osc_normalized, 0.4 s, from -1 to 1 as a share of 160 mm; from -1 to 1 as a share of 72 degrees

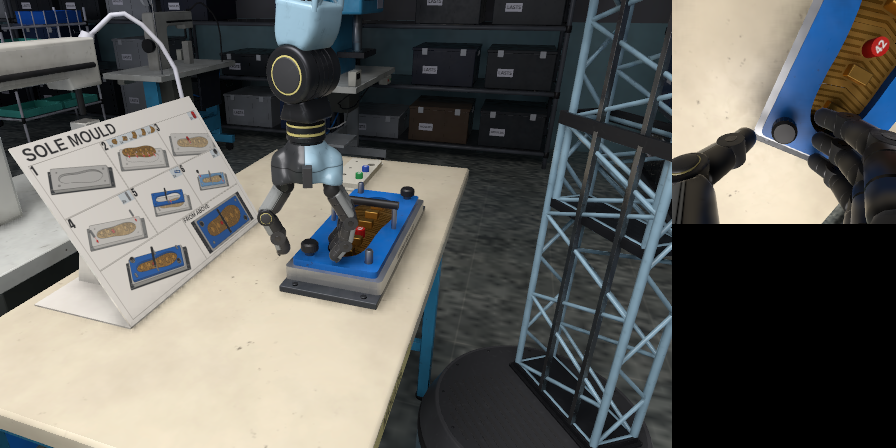R 625 95 77, 0 0 -100, -98 20 0, 65, tips 0 -45 176, 30 43 178, 0 43 178, -30 42 178. Camera 773 834 454, -23 -88 -42, -97 26 0

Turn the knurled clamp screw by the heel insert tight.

[-0.007, 0.002, 0.059, 0.005, -0.019, 0.000, 0.16, 0.000, 0.000, 0.000, 0.000, 0.000, 0.000, 0.000, 0.000, 0.000, 0.000, 0.000, 0.000]
